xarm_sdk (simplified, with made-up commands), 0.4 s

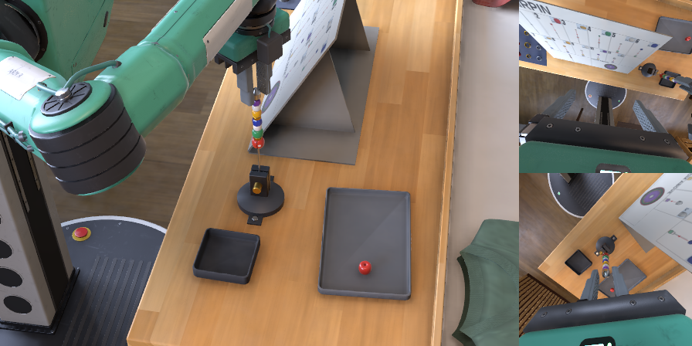R 456 -164 1087, 1 0 -100, 57 82 0, 25. L 420 80 1219, 0 0 -100, 0 -100 0, 110. Camera 652 -1160 1901, -14 70 -70, 99 16 -3
right.set_servo_cartesian([455.6, -163.9, 1086.8, 179.7, 0.4, 145.3])
right.set_gripper_position(192)
left.set_servo_cartesian([419.9, 80.5, 1218.8, -180.0, 0.0, 0.0])
left.set_gripper_position(850)

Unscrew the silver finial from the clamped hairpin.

right.set_servo_cartesian([456.0, -163.6, 1086.7, 179.6, 0.0, 93.5])
left.set_servo_cartesian([419.8, 80.6, 1218.9, -180.0, -0.1, 0.0])
